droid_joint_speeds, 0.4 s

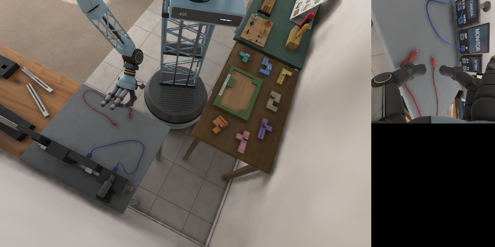R joints 65 74 10 128 -37 -63 -2, 502 -330 82, 80 -14 -59, 46 -48 74, 26, tips 0 -26 158, 30 123 159, 0 23 160, -30 123 159. Torso joints 748. Base. Camera 988 -112 1113, -37 11 -92, -3 99 13

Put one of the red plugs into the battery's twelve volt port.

[0.23, 0.08, 0.16, 0.02, -0.03, 0.14, 0.48, 0.83, 0.000, 0.000, 0.000, 0.000, 0.000, 0.000, 0.000, 0.000, 0.000, 0.000, 0.000, 0.000, -0.002, 0.000, 0.000, 0.000]
